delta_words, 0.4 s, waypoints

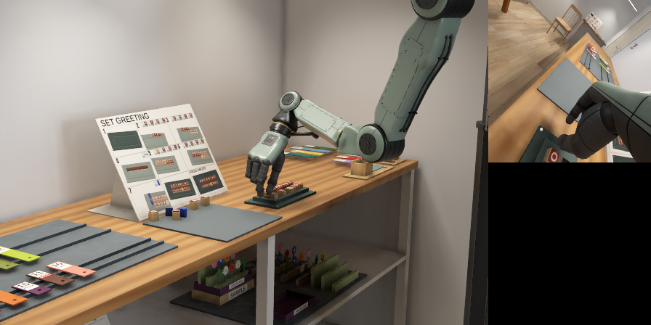R 66 515 2114, -11 99 8, -58 0 -81, 12, tips 20 34 149, 21 78 150, 8 52 87, -13 49 80. Base. Camera 1419, 0 20 98, 100 -1 0

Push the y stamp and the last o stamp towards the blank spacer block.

R right 3 down 14 away 5 tipaway 0 open 1t500501500i499500500m500500502r500500499 B500500500
